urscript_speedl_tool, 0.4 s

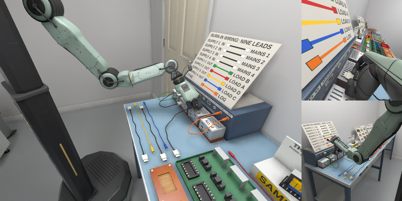R 232 472 674, 34 94 11, 30 0 -95, 7, tips 24 38 129, 24 74 131, 8 54 76, -13 52 67. Base. Camera 547, -2 53 85, 100 4 0

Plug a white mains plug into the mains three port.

speedl(in_tool([0.000, 0.000, 0.000, 0.00, 0.00, 0.00]), a=5)
rq_move(241)
set_thumb([-0.008, -0.060, 0.032])
set_index([-0.013, 0.060, 0.039])
set_middle([0.000, 0.000, 0.000])
set_ring([0.000, 0.000, 0.000])
set_base([0.000, 0.000, 0.000])
